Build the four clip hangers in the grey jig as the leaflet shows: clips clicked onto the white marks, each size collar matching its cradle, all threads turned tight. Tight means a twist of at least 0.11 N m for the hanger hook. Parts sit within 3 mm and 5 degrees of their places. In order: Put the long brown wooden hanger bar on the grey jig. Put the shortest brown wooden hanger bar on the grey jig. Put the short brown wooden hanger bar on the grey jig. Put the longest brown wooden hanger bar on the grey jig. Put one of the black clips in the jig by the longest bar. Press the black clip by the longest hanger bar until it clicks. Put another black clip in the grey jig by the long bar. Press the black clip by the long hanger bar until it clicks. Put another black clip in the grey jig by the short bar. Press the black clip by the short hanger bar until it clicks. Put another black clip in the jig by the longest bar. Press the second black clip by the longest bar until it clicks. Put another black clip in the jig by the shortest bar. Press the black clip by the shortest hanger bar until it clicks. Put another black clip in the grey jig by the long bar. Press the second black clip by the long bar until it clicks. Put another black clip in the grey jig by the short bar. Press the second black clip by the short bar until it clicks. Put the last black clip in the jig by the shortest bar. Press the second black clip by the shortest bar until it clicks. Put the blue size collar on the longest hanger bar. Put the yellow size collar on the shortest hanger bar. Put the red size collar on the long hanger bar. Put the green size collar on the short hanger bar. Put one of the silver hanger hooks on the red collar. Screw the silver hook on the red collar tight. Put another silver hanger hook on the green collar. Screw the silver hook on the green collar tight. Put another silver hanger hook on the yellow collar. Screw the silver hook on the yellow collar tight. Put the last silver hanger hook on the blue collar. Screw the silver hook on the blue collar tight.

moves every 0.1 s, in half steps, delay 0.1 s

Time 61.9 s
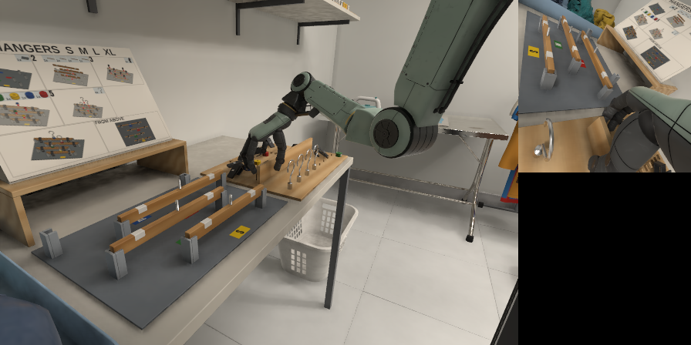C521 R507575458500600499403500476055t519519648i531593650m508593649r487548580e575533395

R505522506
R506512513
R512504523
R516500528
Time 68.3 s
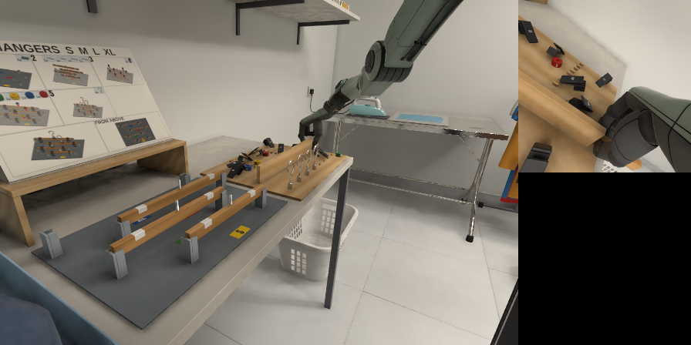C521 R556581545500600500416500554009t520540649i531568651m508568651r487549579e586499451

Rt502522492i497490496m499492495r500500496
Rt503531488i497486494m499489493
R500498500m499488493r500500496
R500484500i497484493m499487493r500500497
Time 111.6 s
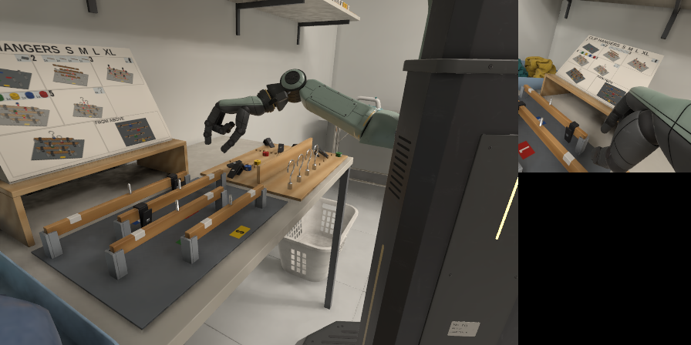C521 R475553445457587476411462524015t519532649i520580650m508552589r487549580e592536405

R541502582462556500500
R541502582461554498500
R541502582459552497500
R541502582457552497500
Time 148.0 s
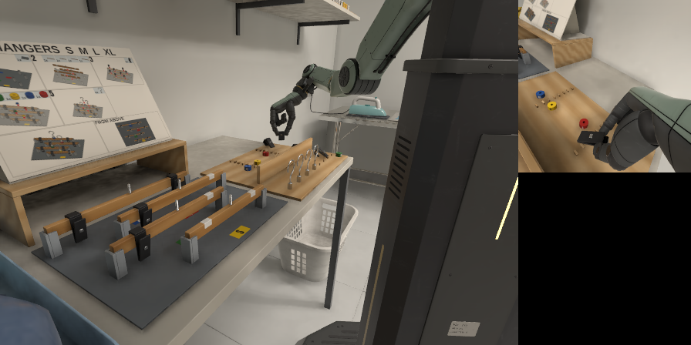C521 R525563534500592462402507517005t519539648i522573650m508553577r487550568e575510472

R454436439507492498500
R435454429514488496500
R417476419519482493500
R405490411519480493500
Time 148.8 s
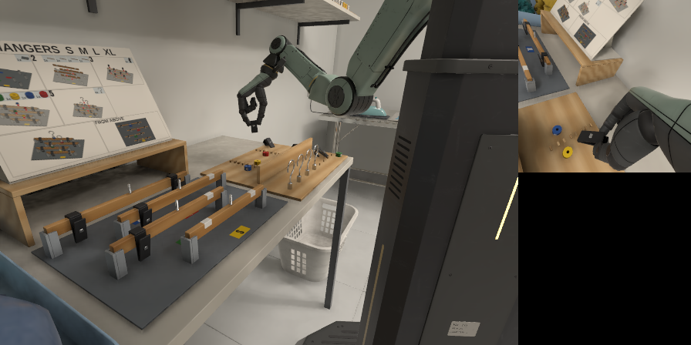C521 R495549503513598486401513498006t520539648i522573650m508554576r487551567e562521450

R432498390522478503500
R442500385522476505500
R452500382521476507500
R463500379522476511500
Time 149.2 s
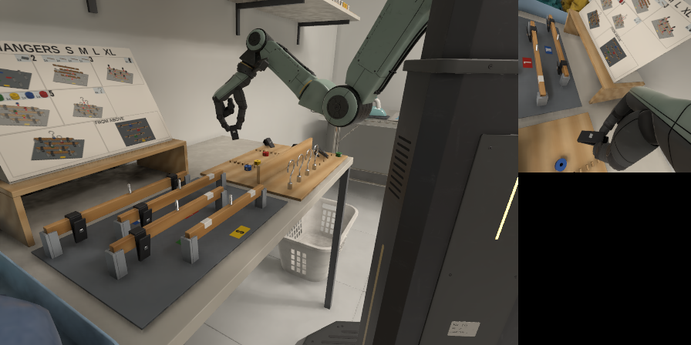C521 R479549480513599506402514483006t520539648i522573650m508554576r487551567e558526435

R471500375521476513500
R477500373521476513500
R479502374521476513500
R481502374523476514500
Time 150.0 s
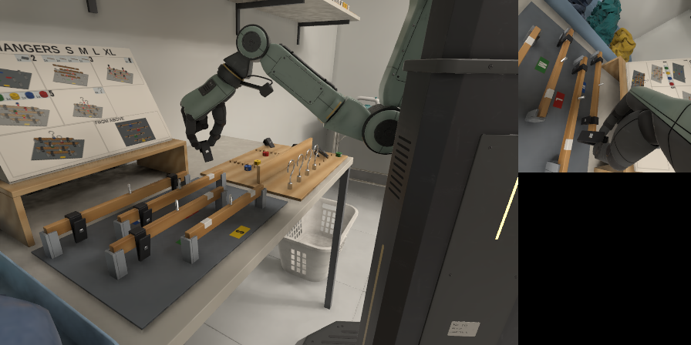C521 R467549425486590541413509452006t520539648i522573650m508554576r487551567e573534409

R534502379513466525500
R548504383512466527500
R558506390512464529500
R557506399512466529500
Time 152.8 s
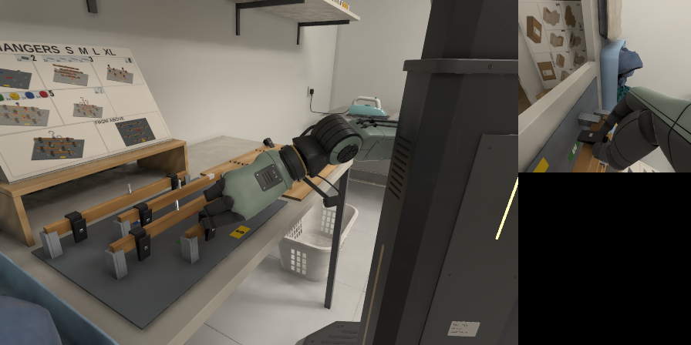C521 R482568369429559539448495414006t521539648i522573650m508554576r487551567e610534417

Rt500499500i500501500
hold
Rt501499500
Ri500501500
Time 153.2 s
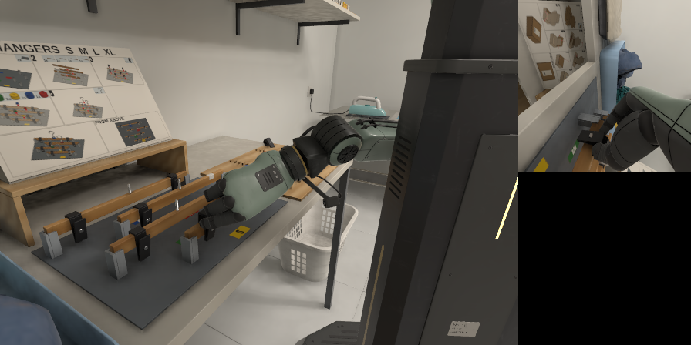C521 R482568369429558539449495414008t521537648i522575650m508554576r487551567e610533417

Rt500496500i499504500
hold
Ri500502500
Rt500499500
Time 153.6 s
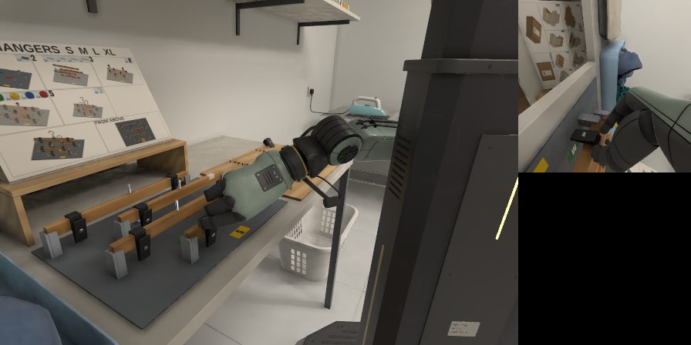C521 R482568369429558539449495414013t521534648i521579650m508554576r487551567e610533417

R500492500t500499500i500501500m500500501r500500501
R500468500t499496500i499503500m500499506r500498506
R498454499499500496500i499504500m500498509r500497508
R496460499499498485500m500498509r500497508
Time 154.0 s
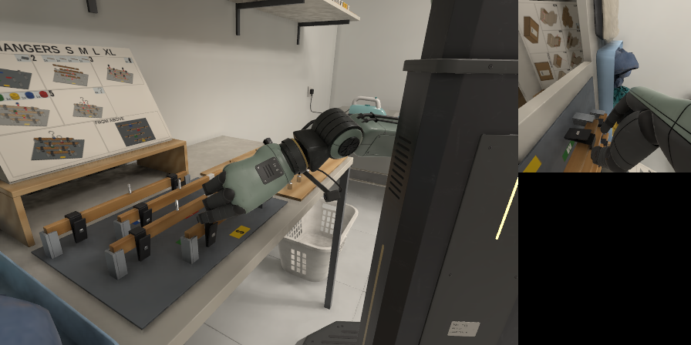C521 R482564369429559538449495414016t520531648i521581650m509553580r487550571e610533417

R492474498497494476500m500498505r500499506
R491486495497490470500m499500503r500500504
R491494495496488467500m499501502
R491496495496486467500r500500502
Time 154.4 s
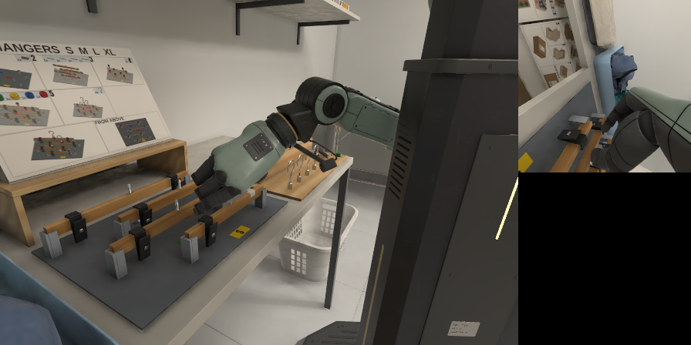C521 R481560368439572533454502411018t520530648i520583650m508551587r487548578e604535412

R491496495494486467500m500501502
R491496495494486467500m500501502
R491498495494486467500
R490498497492486466500
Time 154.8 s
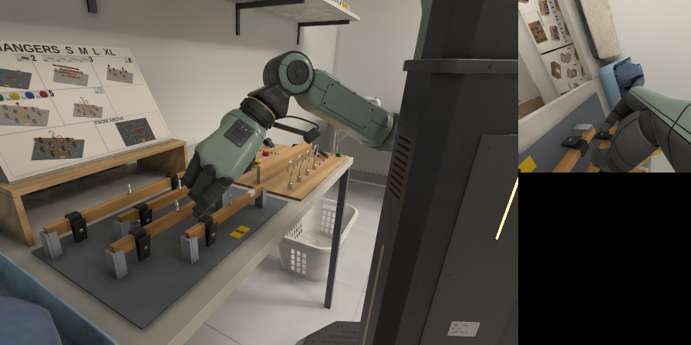C521 R480559367453584525464507407019t520530648i520583650m508552589r487548580e591536406

R490498497491486468500
R490498497491484468500
R490500497489484467500
R489500496489484469500
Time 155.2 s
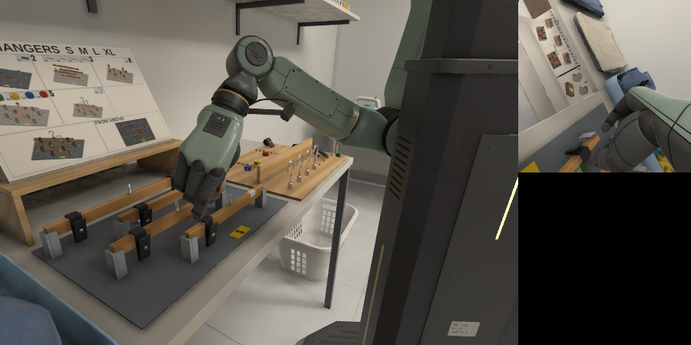C521 R479559365474596513480508402019t520530648i520583650m508552589r487548580e575535403

R489500496488484471500
R490500497488484471500
R492506498489486475500
R494518498492492485500
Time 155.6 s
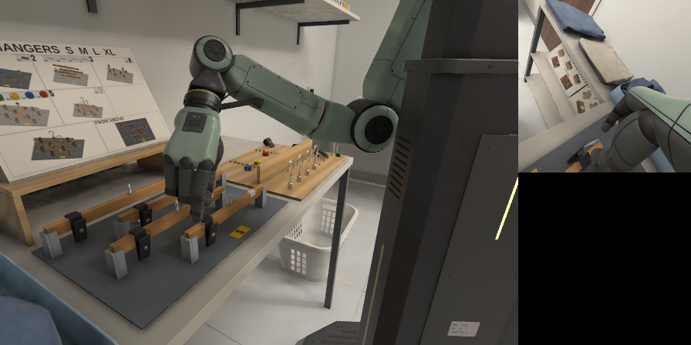C521 R478560364495600502493502400019t520530648i520583650m508552589r487548580e559531402

R498530499496496492500
R503534499
R501532498
R500528500
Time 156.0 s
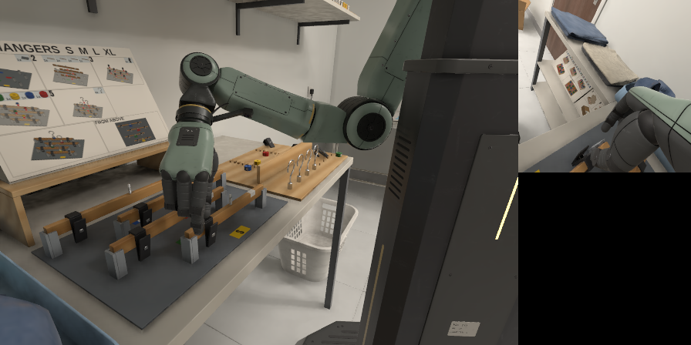C521 R477566363500600500496500400019t520530648i520583650m508552589r487548580e556530402

R502526501
R502528501t498499501
R500526500
hold
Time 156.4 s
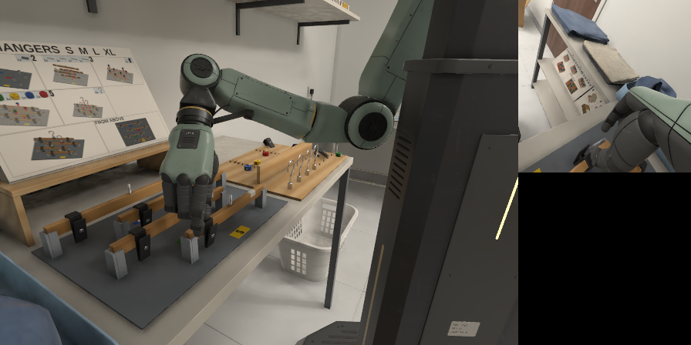C521 R477566364500600501496501400018t521531648i520583650m508552589r487548580e556530402

hold
Rt497498502
R502516501
R502492501t497497501
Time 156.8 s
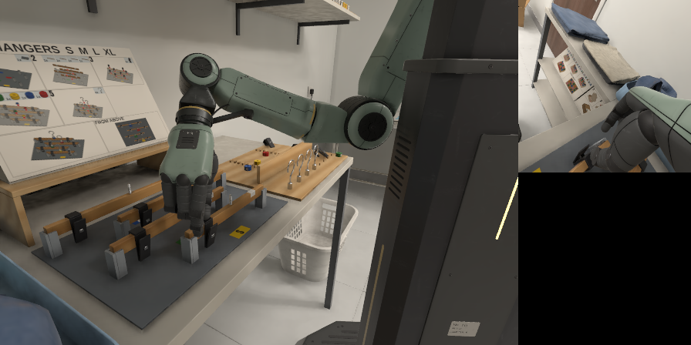C521 R477566364500600502496502400018t520531649i520583650m508552589r487548580e556530402

R505464510
R515432532496504501500t500499500
R530430558498514499500t501501499
R542458580499534496500
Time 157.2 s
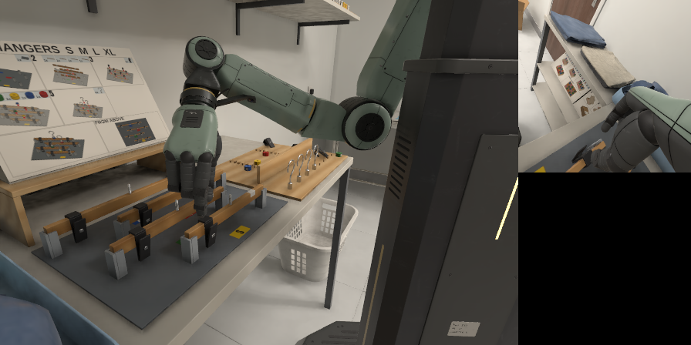C521 R479556368500600500494500400021t518528649i520583650m508552589r487548580e556530403

R547484595499554491500
R548496599499562489500
R548500599501564490500
R549502597504566489500
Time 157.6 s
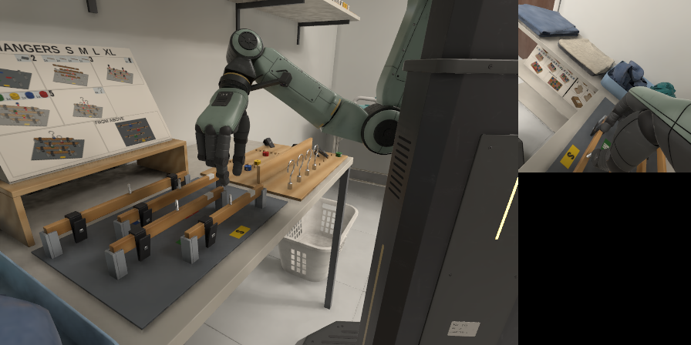C521 R490553389505600497455500411019t519529648i520583650m508552589r487548580e570534408

R549502597506566489500
R549502597507564490500
R548500599507564490500
R548500599508566488500
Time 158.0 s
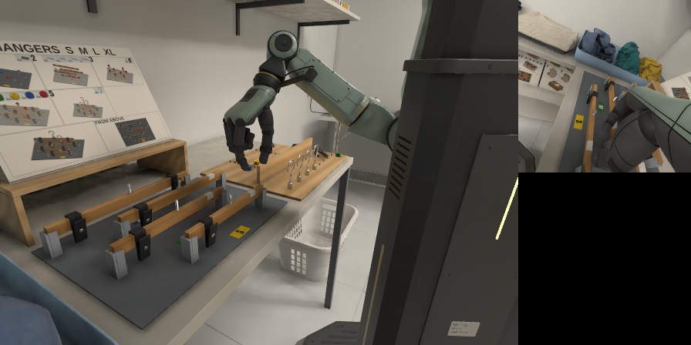C521 R501553410511599496418506442019t519529648i520583650m508552589r487548580e586536408

R549502597511566487500
R548502599512564487500
R548500599512564487500
R548500599512564487500
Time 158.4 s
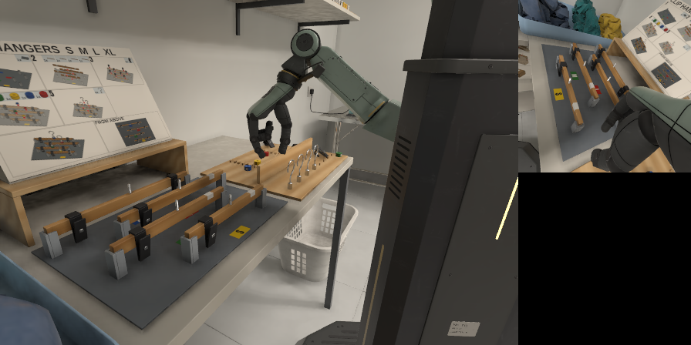C521 R512553431517598494402516488019t519529648i520583650m508552589r487548580e594536404

R548500599514564488500
R546500599515564486500
R546500599515564486500
R548500599517564486500
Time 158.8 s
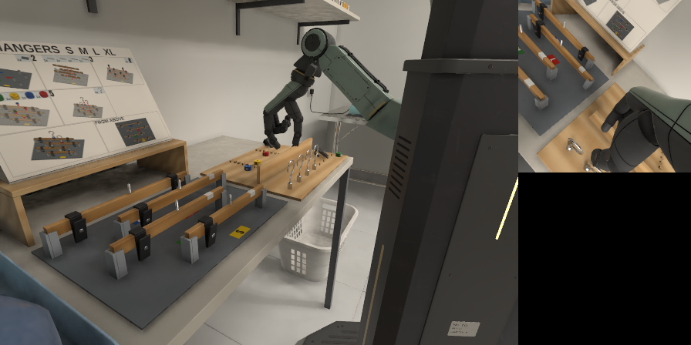C521 R523553453522597492410524537019t519529648i520583650m508552589r487548580e594536403

R548500599519564485500
R548500599519564485500
R548500599519562485500
R548500599519562485500
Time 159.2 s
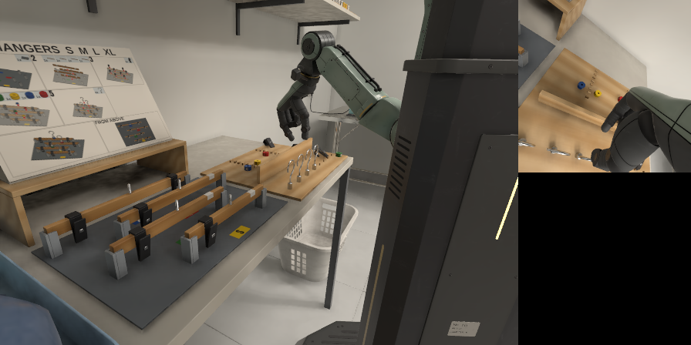C521 R534553474528596491441525577019t519529648i520583650m508552589r487548580e590536406

R546498601522562484500
R546498599522562484500
R548500599524560485500
R548500599524560483500
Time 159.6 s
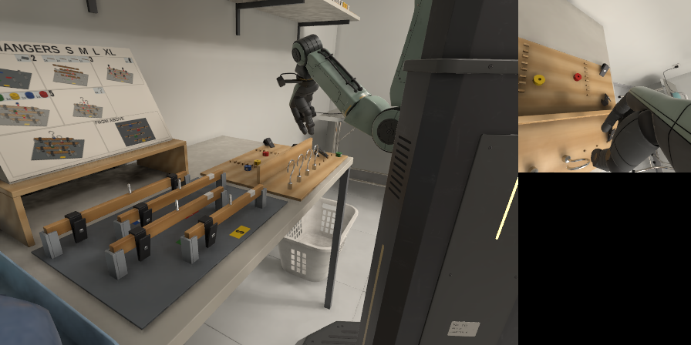C521 R545553496533594489485517597019t519529648i520583650m508552589r487548580e583535415

R547506597524556485500
R545526596521544488500
R539544582514528490500
R527552553508514494500
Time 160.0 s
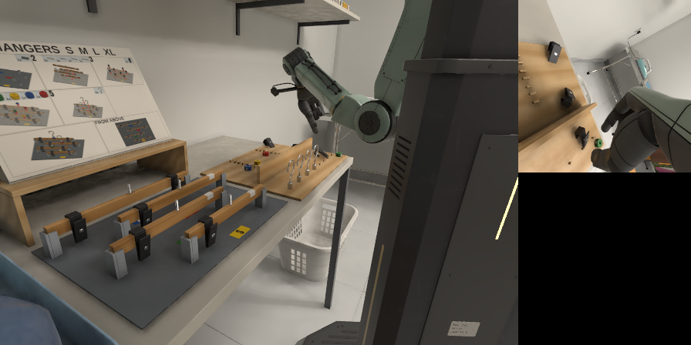C521 R555557516538592488523504597019t519529648i520583650m508552589r487548580e577533426

R513546525
R504524508
hold
hold
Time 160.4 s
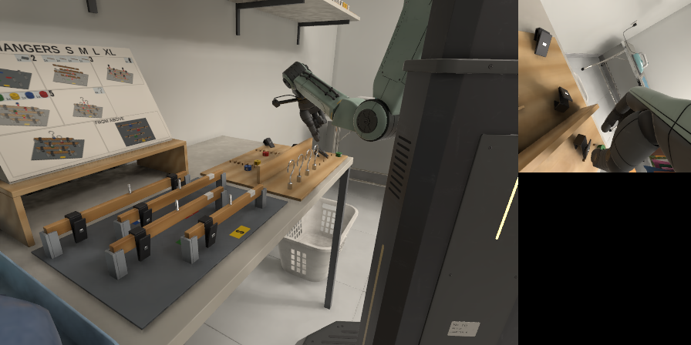C521 R558565521539591488527501596019t519529648i520583650m508552589r487548580e576532428

R505522504503500499500
R510544503503500499500
R513550500503498499500
R511544499
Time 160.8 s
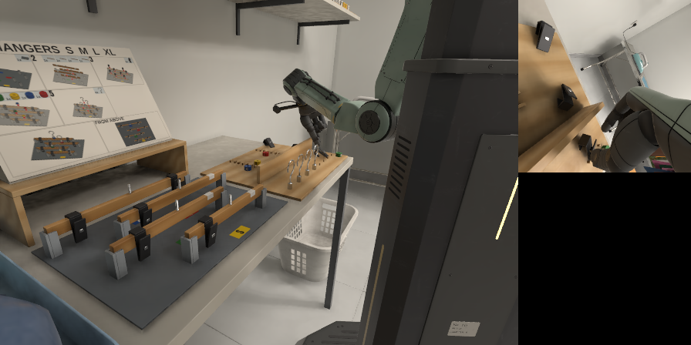C521 R559571522540591489526500596019t519529648i520583650m508552589r487548580e577533427

R509536499502500501500
R506528500
R504516499
hold
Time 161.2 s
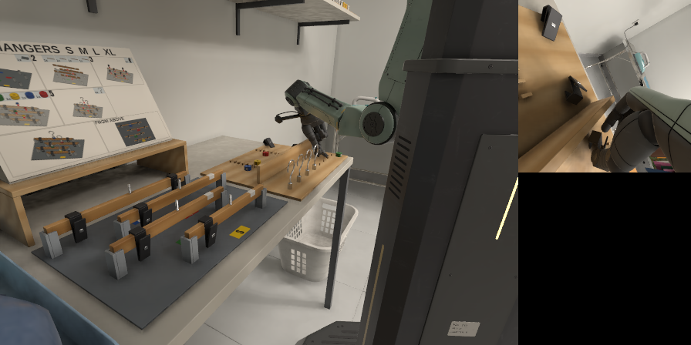C521 R561578522540591490526499597019t519529648i520583650m508552589r487548580e579534424

R500500500
hold
Rt501501500i500497499
Rt500504500i500494500
Rt500504500
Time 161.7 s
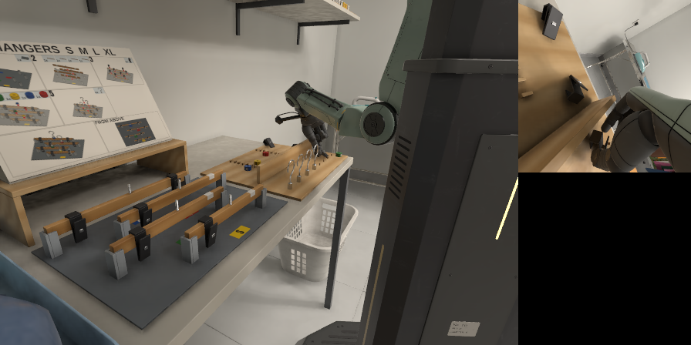C521 R561579522540591490526499597018t519530648i520582650m508552589r487548580e579534424

Rt500504500i500495500
Rt500504500i500494500
Rt500504500i501494500
Rt500504500i501494500
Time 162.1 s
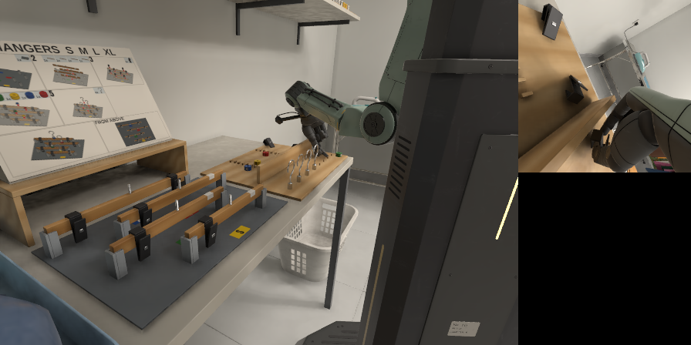C521 R561579522540591490526499597010t519535649i521575651m508552589r487548580e579534424

Rt500501500i500497499
Rt501506498i501493497m500500498r500501498
Rt502512497i502489496m500500496r500500496
R500498500t502513496i502489496
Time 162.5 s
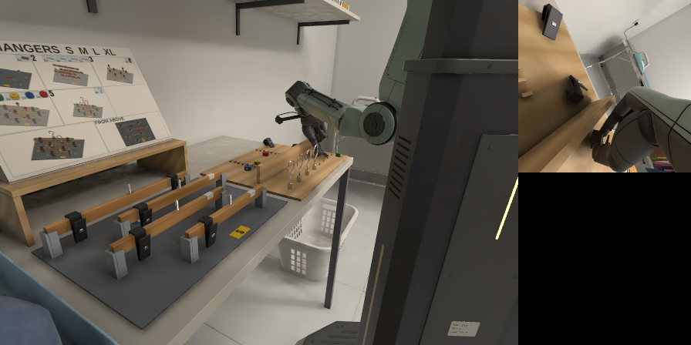C521 R561579522540591490526499597008t519535649i521572650m508553588r487549579e579534424

R499484497t502513497i502489497m500500496r500500496
R499468497t501513497m500500496r500500497
R501452498498502499500m500500496r500500497
R500444500t501512497i501488496m500500496r500501497
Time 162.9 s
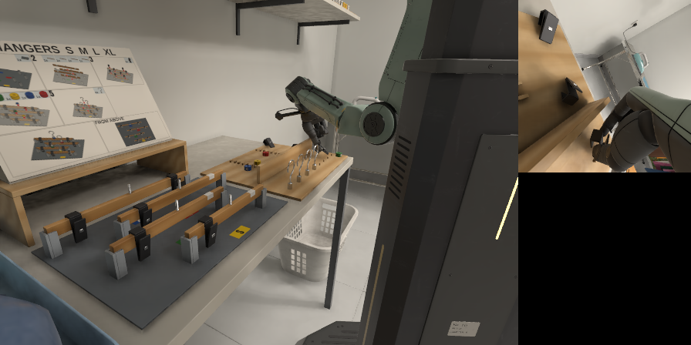C521 R561574521540591490526499597007t519536648i522572650m508553583r487548574e579534424

R500464500
R500488500m500500496r500501497
hold
Rt502512497m500501497r500501497
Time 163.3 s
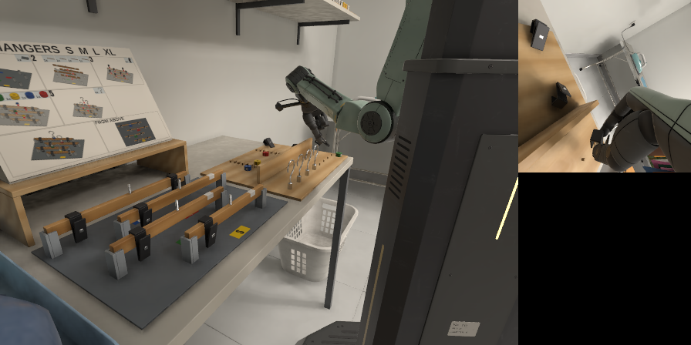C521 R561567521540591490527499596007t519536648i521572650m508553578r487550570e578533426

R498496499
R488470490
R475440479502500501500m500500499r500501499
R452424466505502504500
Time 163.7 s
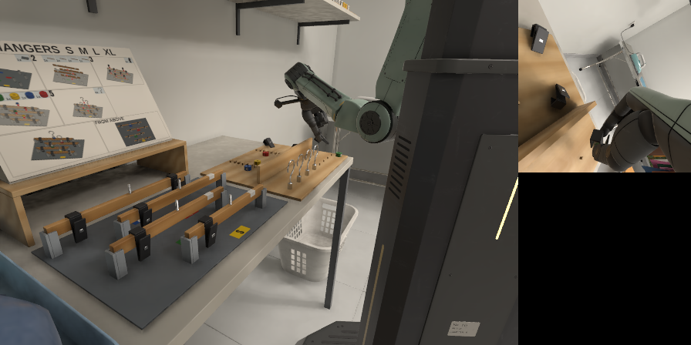C521 R559563520540591490527499596008t520536648i521572650m508554576r487550568e578533426

R430426457508504509500
R408450452512506514500
R394476451517506520500
R389492446518508523500
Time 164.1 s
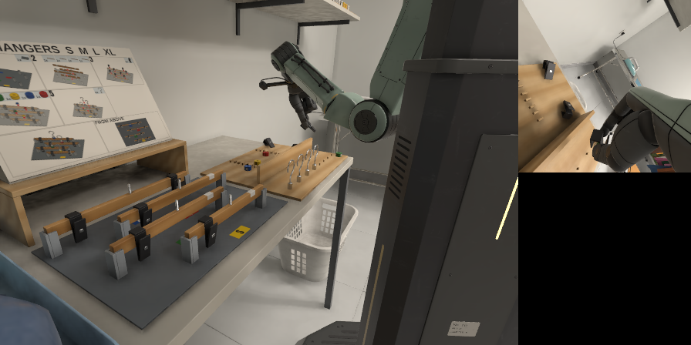C521 R542550511532595497530493595008t520536648i521572650m508554576r487551567e573532426

R391498440515508526500
R398500432515508526500
R405500423515508526500
R412500413512506527500
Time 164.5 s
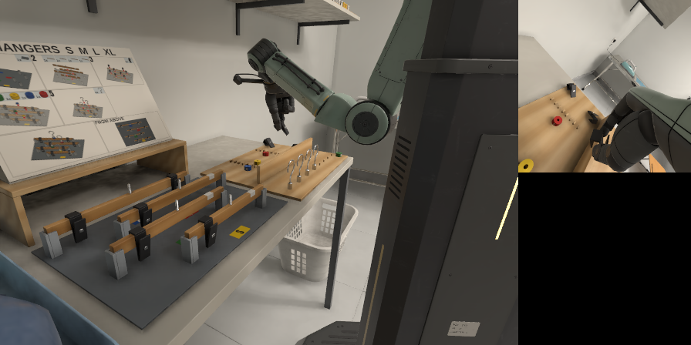C521 R518549498515598509537486592008t520536648i521572650m508554576r487551567e568532421

R416502408510506526500
R419502405510506526500
R422502404510506528500
R427504399509506530500
